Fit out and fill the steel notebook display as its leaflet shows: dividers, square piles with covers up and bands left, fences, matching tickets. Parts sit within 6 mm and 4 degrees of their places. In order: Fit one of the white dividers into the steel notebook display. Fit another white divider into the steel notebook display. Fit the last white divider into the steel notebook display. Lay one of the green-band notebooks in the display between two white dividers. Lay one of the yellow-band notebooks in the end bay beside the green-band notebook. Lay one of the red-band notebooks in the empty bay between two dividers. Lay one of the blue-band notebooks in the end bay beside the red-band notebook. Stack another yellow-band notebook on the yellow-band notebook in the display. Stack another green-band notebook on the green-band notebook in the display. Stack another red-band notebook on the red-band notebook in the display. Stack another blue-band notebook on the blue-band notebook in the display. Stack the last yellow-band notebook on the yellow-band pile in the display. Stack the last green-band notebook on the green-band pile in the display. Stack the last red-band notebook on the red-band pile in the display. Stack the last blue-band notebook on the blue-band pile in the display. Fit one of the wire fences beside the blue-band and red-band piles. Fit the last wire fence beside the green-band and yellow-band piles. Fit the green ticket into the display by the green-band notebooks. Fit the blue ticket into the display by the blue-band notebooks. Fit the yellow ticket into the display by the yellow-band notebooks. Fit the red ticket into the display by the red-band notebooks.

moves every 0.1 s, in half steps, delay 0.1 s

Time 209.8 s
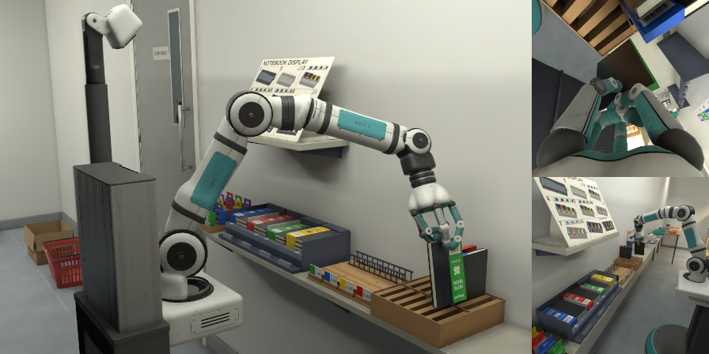C511 R601599565522589461554455429017t500492645i485504616m511517646r489517646l520508590e490521573

R425480581473480501500
R429488601479476498500
R434494612486474496500
R437498615492474494500
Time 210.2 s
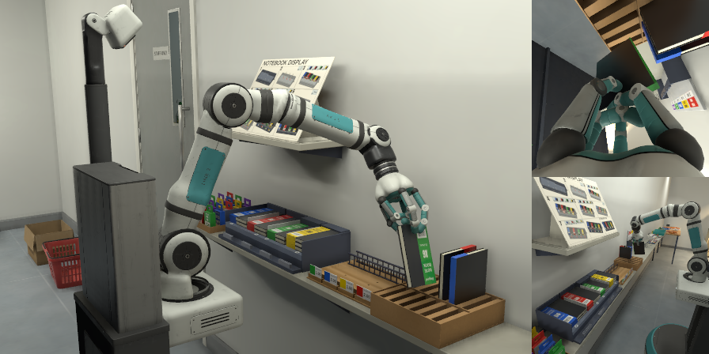C511 R586595584530581449564443449017t500491645i485504616m511517645r489517645l520508590e478516578

R438498613494472493500
R440500612496472493500
R440500612499470490500
R438500611499468488500
